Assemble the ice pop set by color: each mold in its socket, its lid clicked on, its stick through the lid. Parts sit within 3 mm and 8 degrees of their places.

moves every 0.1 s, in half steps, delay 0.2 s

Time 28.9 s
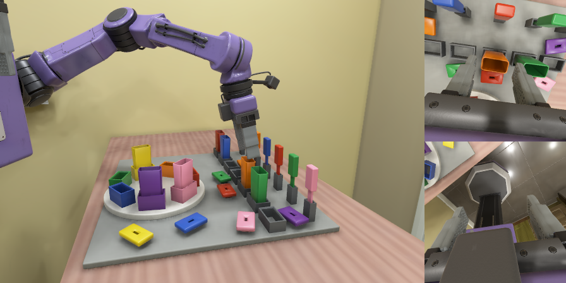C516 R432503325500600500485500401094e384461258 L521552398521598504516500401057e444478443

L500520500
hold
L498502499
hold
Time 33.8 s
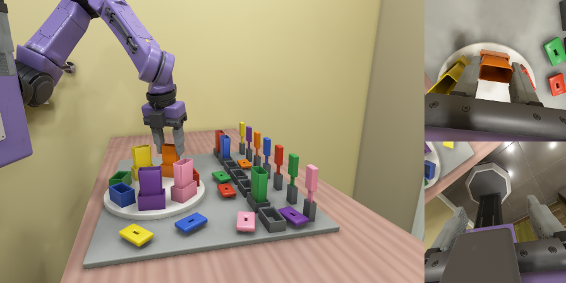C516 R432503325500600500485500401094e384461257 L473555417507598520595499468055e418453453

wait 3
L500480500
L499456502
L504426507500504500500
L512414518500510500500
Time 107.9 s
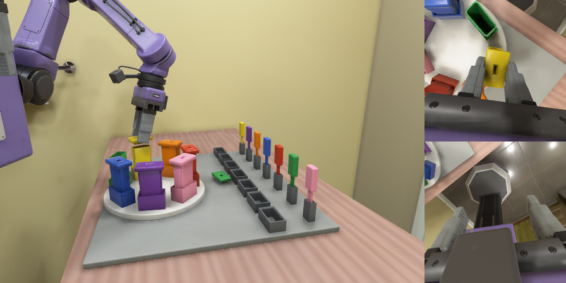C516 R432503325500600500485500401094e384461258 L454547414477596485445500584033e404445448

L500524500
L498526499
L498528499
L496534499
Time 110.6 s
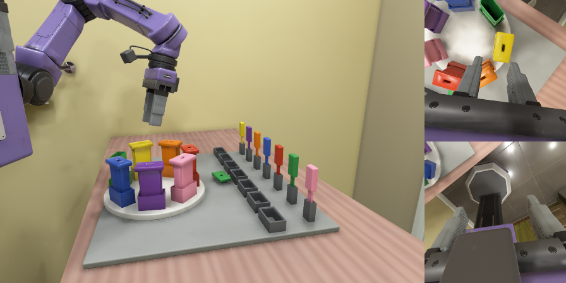C516 R432503325500600500485500401094e384461258 L470535414478597487450500587067e412455462

L622550502502510494500
L615560502502510494500
L610570499502510494500
L598582498502510494500
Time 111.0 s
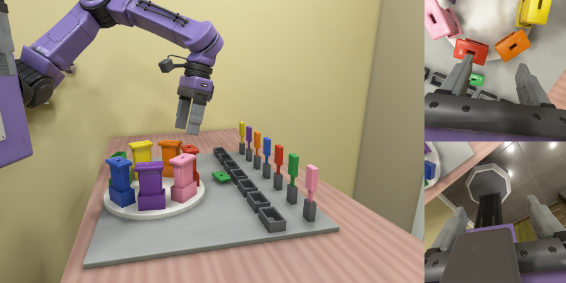C516 R432503326500600500485500401094e384461258 L488542414479597489454500589067e428462454

L582588497502510494500
L554584500e549560478
L531570500501506496500
L513546499
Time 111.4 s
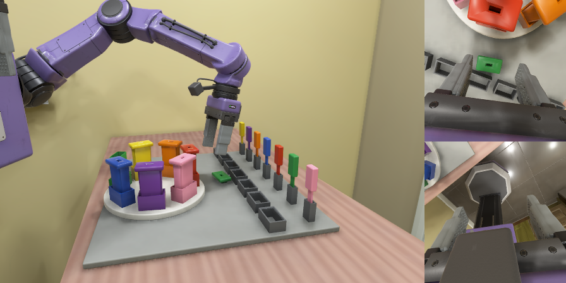C516 R432503325500600500485500401094e384461258 L503556414480598492459499591067e440473446

hold
hold
hold
hold
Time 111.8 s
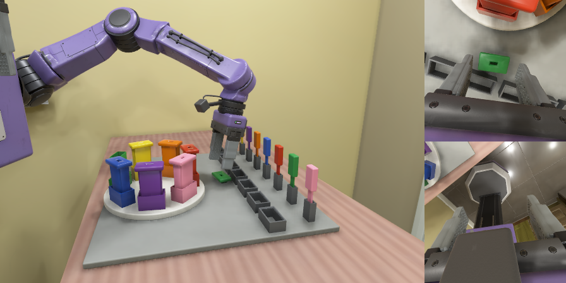C516 R432503325500600500485500401094e384461258 L504562414481598492460500592067e442477446

L499522502
L500542500
L500556500
L501554498
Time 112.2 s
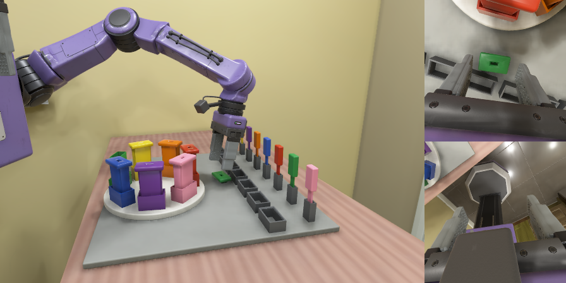C516 R432503325500600500485500401094e384461257 L504565414481598492461500592067e443478446

L500538500
L500522500
L500506500
L500502500
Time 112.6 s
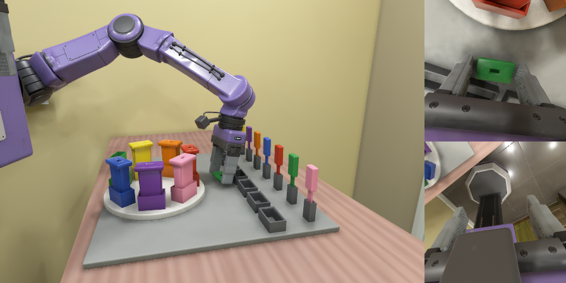C516 R432503325500600500485500401094e384461257 L505572414481598492460500592067e445481445

hold
L500500500498500499477
hold
hold
hold
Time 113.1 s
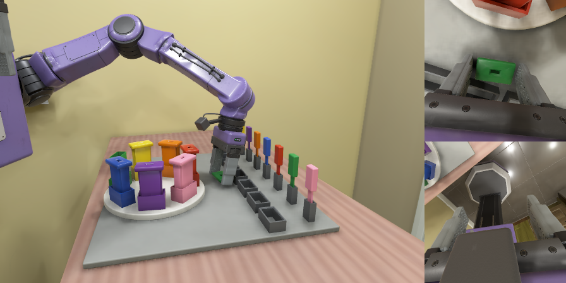C516 R432503325500600500485500401094e384461257 L505573414481598492460500592055e445481445

hold
hold
L500478500
L500452500
L500416500
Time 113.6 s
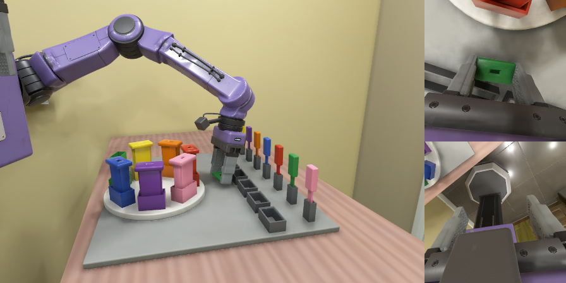C516 R432503325500600500485500401094e384461257 L505572414481598491460500592054e444481445

L496392499e475458508
L483378495500508500500e466448511
L465378492502516501500e458444516
L434396484501524502500
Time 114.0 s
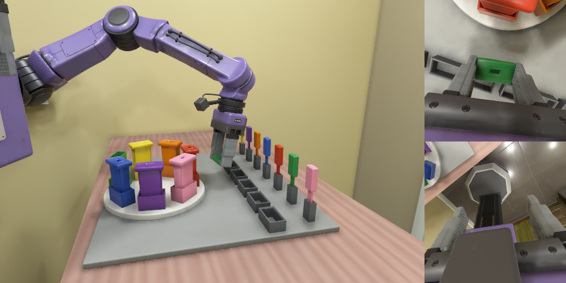C516 R432503325500600500485500401094e384461258 L504556414482598491461501592054e440474447

L407416477501528502500
L384444470499530502500
L374464468499530502500
L368482468499530502500e433460540
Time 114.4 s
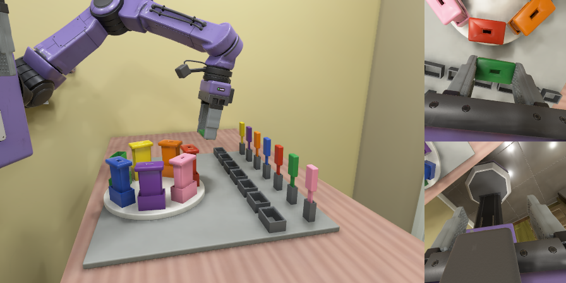C516 R432503325500600500485500401094e384461258 L491540411481598495475500597054e430462451

L366492466499530502500e440470538
L366500466499530502500e443476534
L366506466499530502500e449478528
L370516467499528502500e457484521
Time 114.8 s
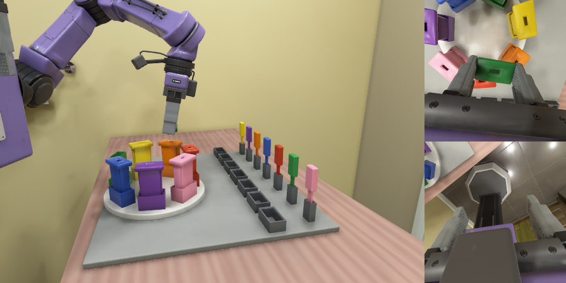C516 R432503325500600500485500401094e384461258 L468537405480598498493500600054e419456457

L380526469499526502500e469490516
L407538477499520502500e487498509
L438544485499514502500
L469536492499508502500
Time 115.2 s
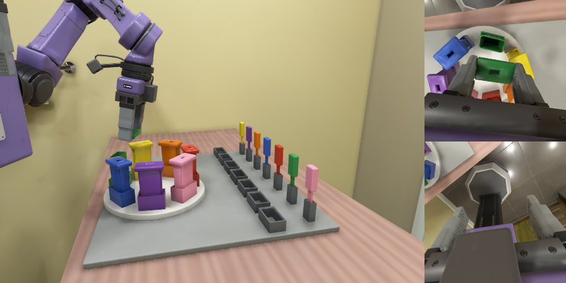C516 R432503325500600500485500401094e384461258 L448541400480598502508500600054e412454460

hold
L496506499
hold
hold
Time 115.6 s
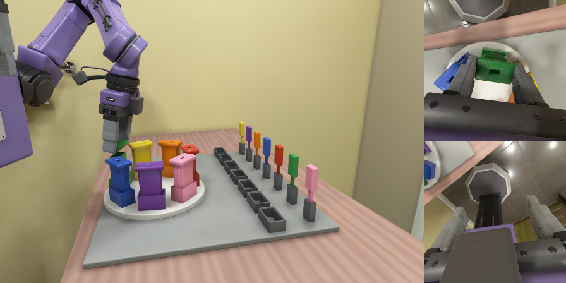C516 R432503325500600500485500401094e384461258 L444546399479598502512500599054e414454460

L500508500
L500518500
L500524500
L500526500
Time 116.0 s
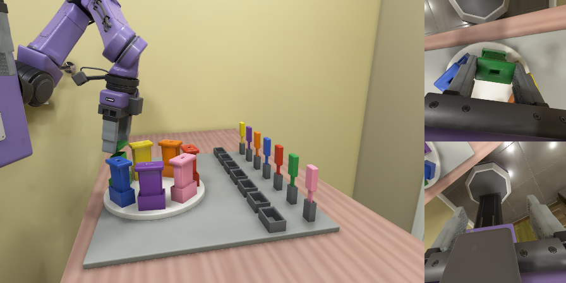C516 R432503325500600500485500401094e384461258 L444547399479598502512500599054e414454460

L500524500
L498524501
L498526501
L496532501
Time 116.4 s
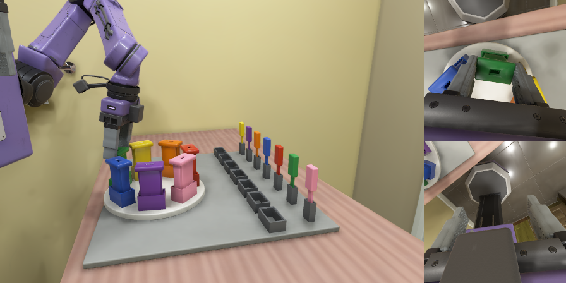C516 R432503325500600500485500401094e384461258 L444550399480598502512500599054e416455459

L498534501
hold
hold
hold
L498518501
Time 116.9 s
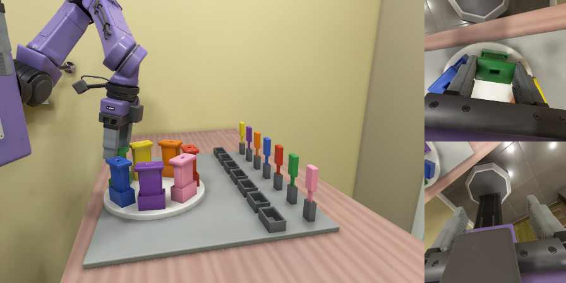C516 R431503325500600500485500401094e384461257 L444550399480598502512500599054e416455458

L500504500
L500500500e498504506
L500500500499500502510
L500500500500500500506
hold
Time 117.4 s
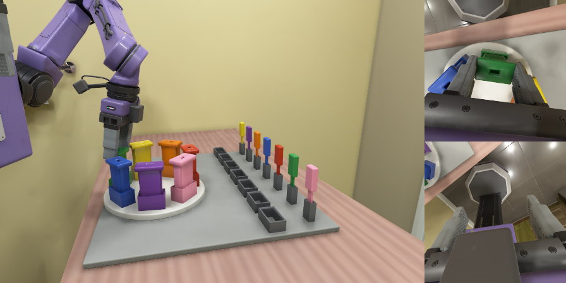C516 R432503325500600500485500401094e384461258 L444550399479598502512500599054e415455459

hold
hold
hold
hold
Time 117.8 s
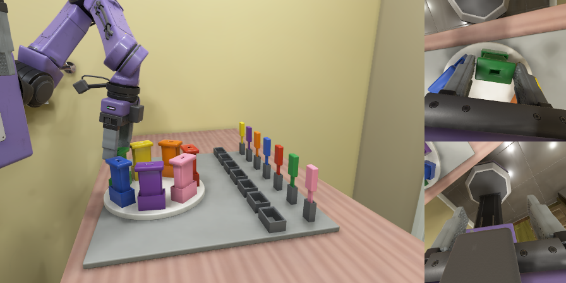C516 R432503325500600500485500401094e384461258 L444550399479598502512500599060e416455459

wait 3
L499478502
L503456503498498499500
L520428512499496496500e469498529
L537418523498492491500e480518551
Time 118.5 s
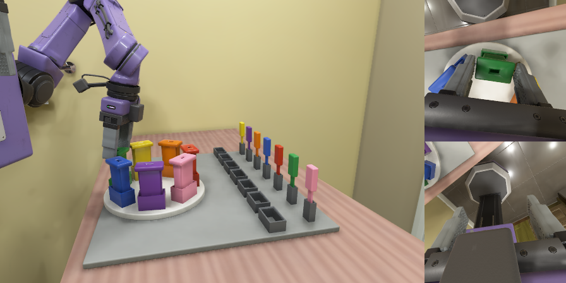C516 R432503325500600500485500401094e384461258 L444545399479598502512501599060e414454460

L566424541499490487500e497542565
L590440558499488487474e508550560
L608464569499488487500e513544543
L613480572502488486500e514530525
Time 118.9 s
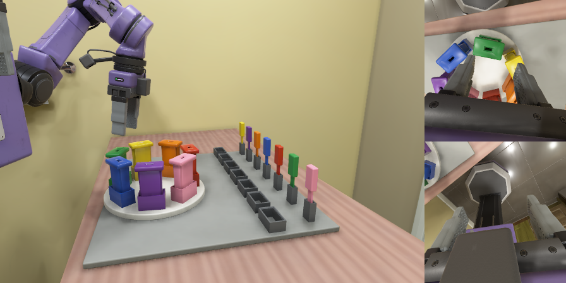C516 R432503325500600500485500401094e384461257 L456533406486599500506501600034e412459469

L613494572502488486500e517524515
L612500574502488486500e520522510
L614508575502488486500e524524504
L616512575502488484500e527524501
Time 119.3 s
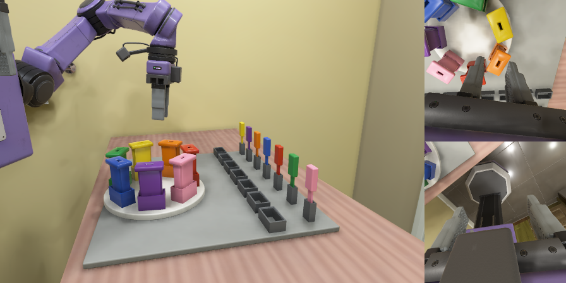C516 R432503325500600500485500401094e384461258 L472531417493600499500501600034e415464473

L616514575502488484500e532524496
L616514575502488484500e535524493
L614514575502488484500e538524490
L614514575502488484500e542526484
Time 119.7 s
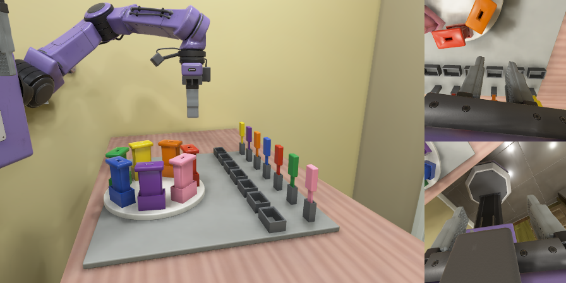C516 R432503325500600500485500401094e384461258 L492533429501600499493501600034e420469472

L616514575502488484500e545528479
L616516575502488484500e549532474
L614518570502488484500e552534469
L604520566504490485500e551538466
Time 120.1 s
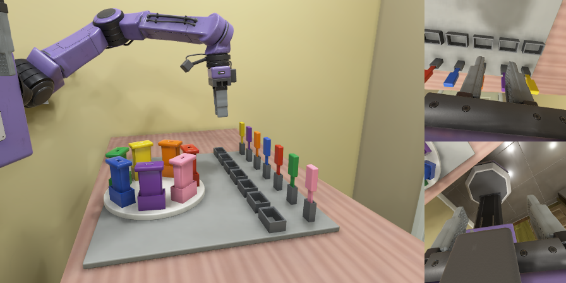C516 R432503325500600500485500401094e384461257 L512535442509600501486501599034e428473469

L583526552503492488500
L560530539503494490500
L534524522
hold
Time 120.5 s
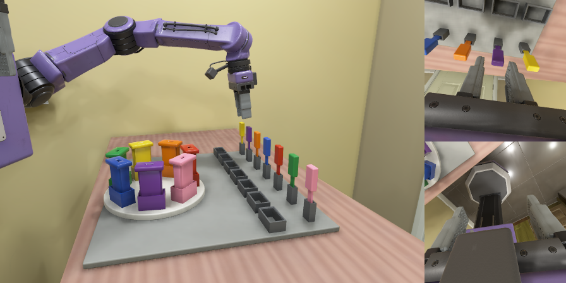C516 R432503325500600500485500401094e384461258 L527539452515599502480501598034e435480464

hold
hold
hold
L502522499
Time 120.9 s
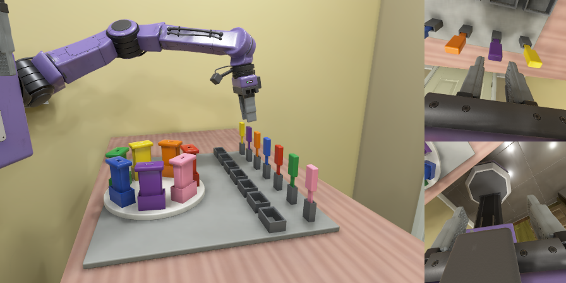C516 R432503325500600500485500401094e384461258 L529541453517599503480501598034e436481463

L502542501
L502558501
L500554500
L500538500
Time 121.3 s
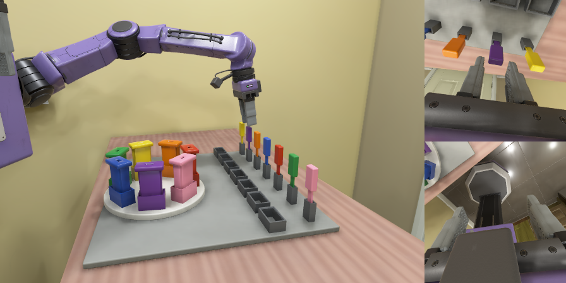C516 R432503325500600500485500401094e384461258 L529546453517599503480500598034e437482463

L498522499
L500506500
hold
hold
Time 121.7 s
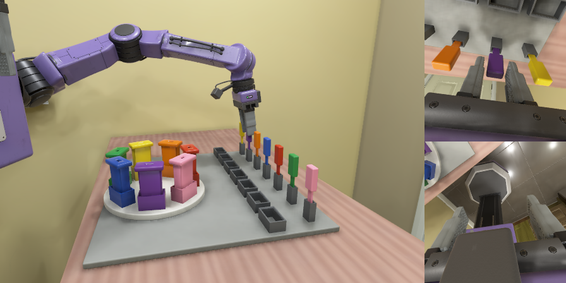C516 R432503325500600500485500401094e384461258 L529551453517599503480500598034e438484464

L500500500500500500477
hold
hold
hold
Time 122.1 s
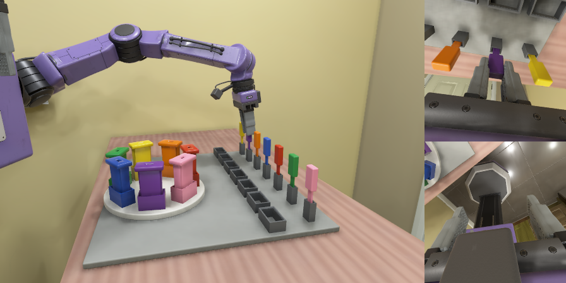C516 R432503325500600500485500401094e384461258 L529551453517599503480500598023e438484464

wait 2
L500478500
L500456500
L501422498
L495402495502502501500e492474492
L482396476502516501500
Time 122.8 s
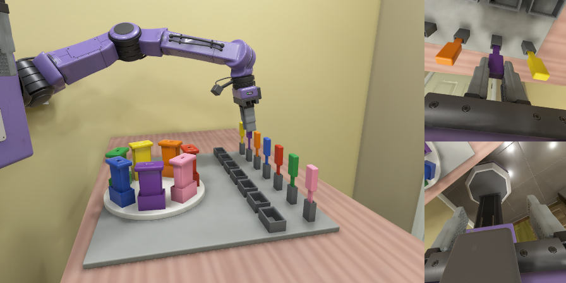C516 R432503325500600500485500401094e384461258 L529545453517599503480501598023e437482463

L465406453501530502500
L445432427499546502500
L432454409499554502500
L422470398499560502500
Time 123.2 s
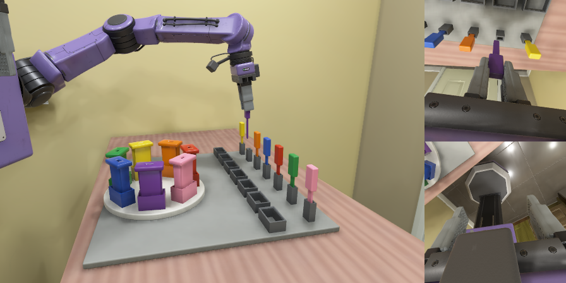C516 R432503325500600500485500401094e384461258 L524529447517599501494500600023e433475464

L421478395499562502500e468484526
L419480393499564504500e476490520
L419482395499564504500e482492514
L419482395499564504500e486490505
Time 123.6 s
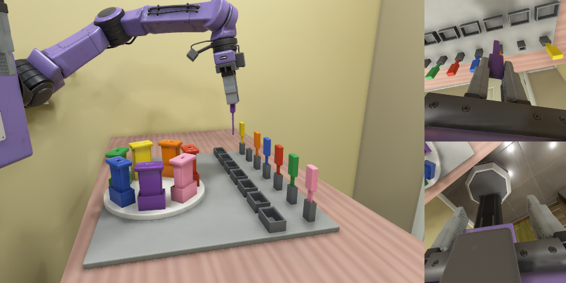C516 R432503325500600500485500401094e384461258 L509524427516599495534500594023e427472468

L419482395499564502500e490488499
L417482392499562502500e495488495
L417480392499562502500e501488488
L417482394501562502500
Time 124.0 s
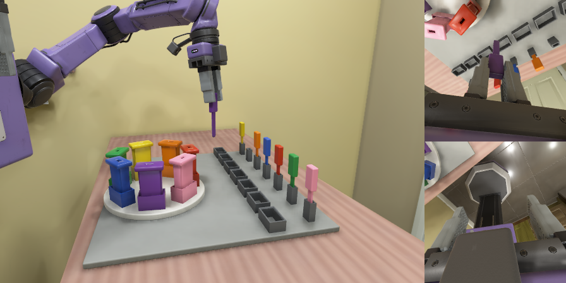C516 R432503325500600500485500401094e384461258 L497521412513599491562500578023e424469468

L419482395501564502500
L419484395501564502500
L419486395499562502500e515488467
L420496399499560502500e520494466
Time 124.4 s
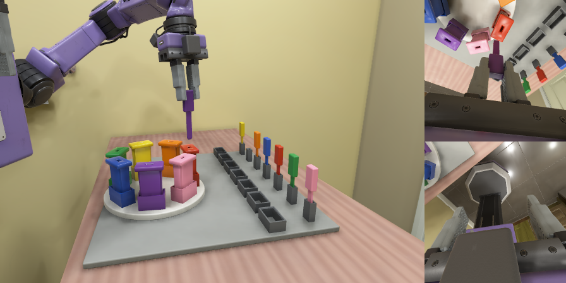C516 R432503325500600500485500401094e384461258 L484518394508599488586499551023e425466464

L426508407499556502500
L445526429499544502500
L463536453499530502500
L482530476
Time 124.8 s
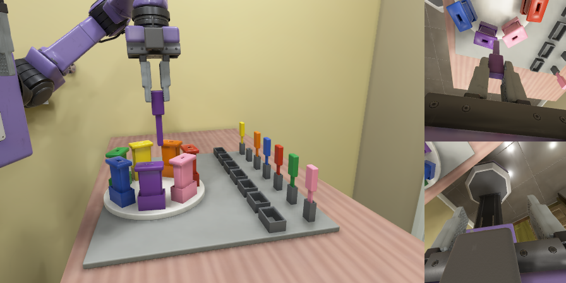C516 R432503325500600500485500401094e384461258 L471518378503599487598500519023e429465458

L492516492498506499500
hold
hold
hold
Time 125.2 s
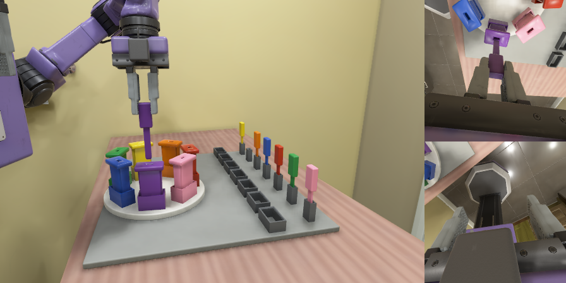C516 R432503325500600500485500401094e384461258 L469522375502599486599500513023e430466457

L500510500
L502520501
L502536501
L499548502
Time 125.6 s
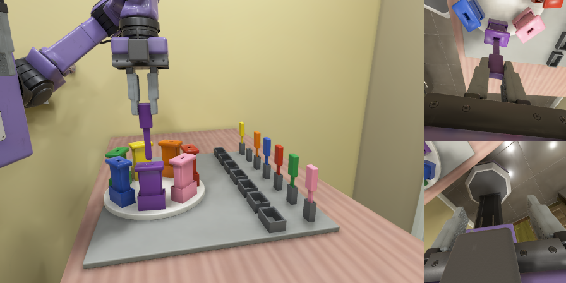C516 R432503325500600500485500401094e384461258 L469523375502599486599500513023e430467458

L500566500e517526507
L500574500
L500570500
L500554500
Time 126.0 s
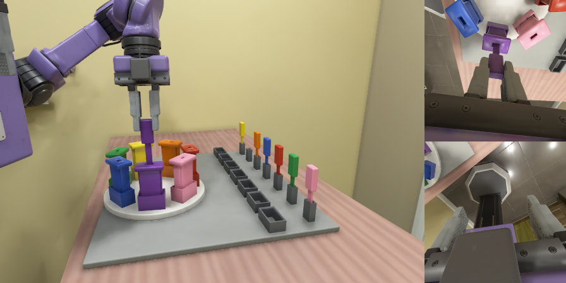C516 R432503325500600500485500401094e384461258 L469533375502599486599500513023e433470458

L500532500
hold
hold
hold
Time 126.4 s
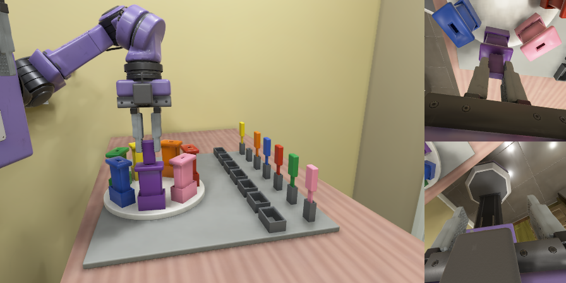C516 R432503325500600500485500401094e384461258 L469541375502599486599500513023e434473458

hold
L499500502500500500510
hold
hold
hold
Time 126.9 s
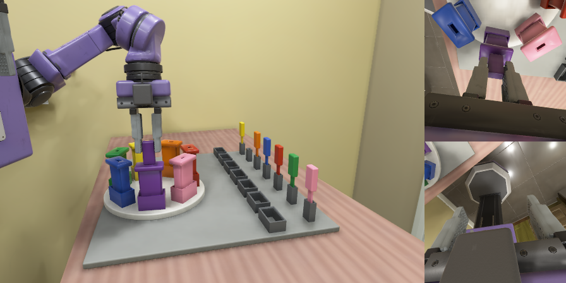C516 R432503325500600500485500401094e384461258 L469541375502599486599500513033e434473459

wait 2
L500478500
L501452498
L509418498504508501500
L523402500512518501500e496472468
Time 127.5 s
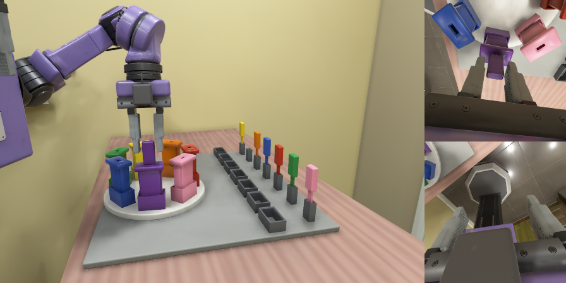C516 R432503325500600500485500401094e384461258 L469539375502599486599500513033e433471458

L559418497525540501500
L599452496538558498503
L628490493545570496500
L641514493548574490500e553536374
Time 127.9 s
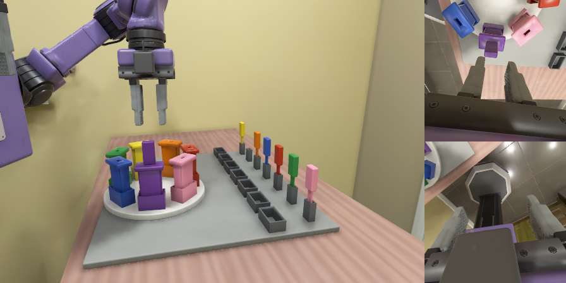C516 R432503326500600500485500401094e384461258 L474524375500600494600500499033e435468449

L643528493546576484500e549552387
L643532493544576477500e543564402
L645534494541576472500
L648534491538576467500
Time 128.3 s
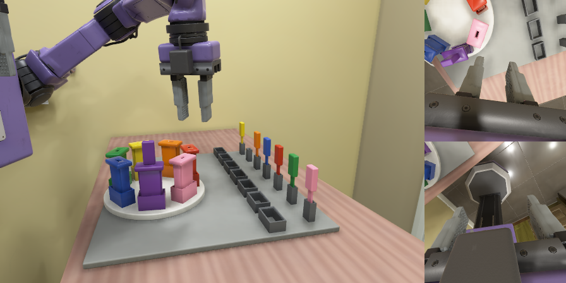C516 R432503325500600500485500401094e384461258 L498526374509598519590501457036e444475429

L651534487535578464500
L650534483532578459500
L646534482526576457500e520556489
L638534480520572456500e518554503
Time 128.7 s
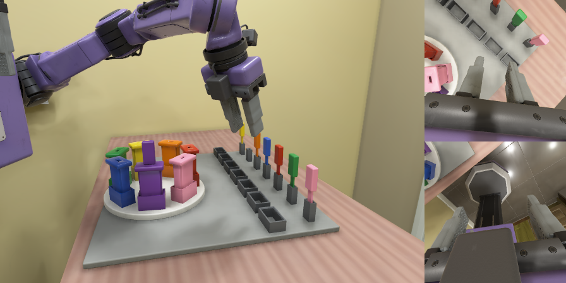C516 R432503325500600500485500401094e384461258 L523531372536588530562500422036e448485418

L611538482514558464500
L580538487507540473500
L544528491504522485500
hold
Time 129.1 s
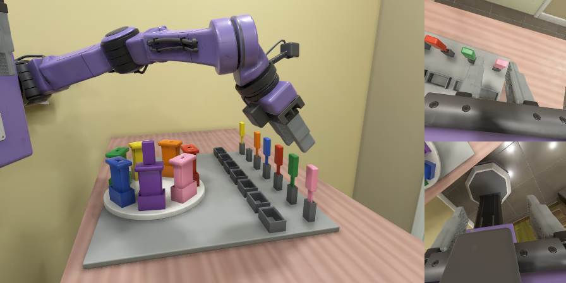C516 R432503325500600500485500401094e384461258 L544537369564574520529501404036e450494418

hold
hold
L500502500
hold
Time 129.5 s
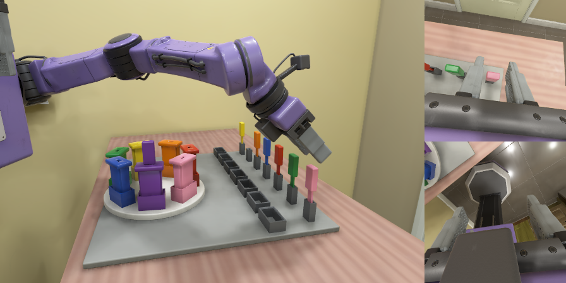C516 R432503325500600500485500401094e384461258 L548540368569571516522501403036e450495418

hold
hold
L500502500
hold
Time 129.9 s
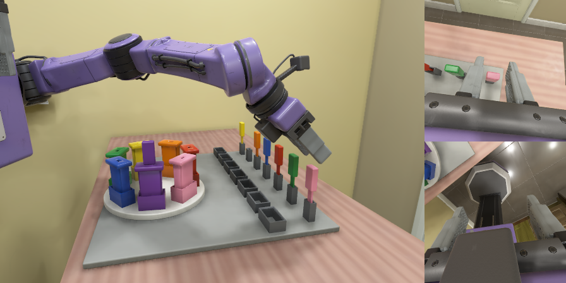C516 R432503325500600500485500401094e384461258 L548540368569571516522501402036e451495418

hold
hold
L500520500
L501540498498502499500
L501554498
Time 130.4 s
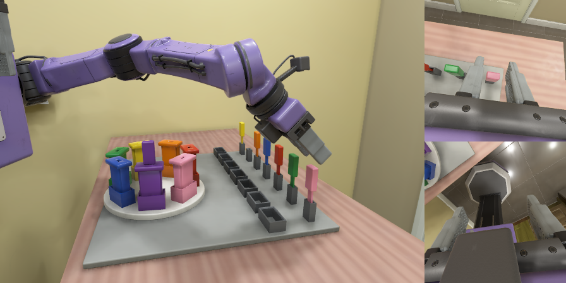C516 R432503325500600500485500401094e384461258 L548541368569571516522501403036e451495418

L500552500
L500538500
L498522499
L500506500
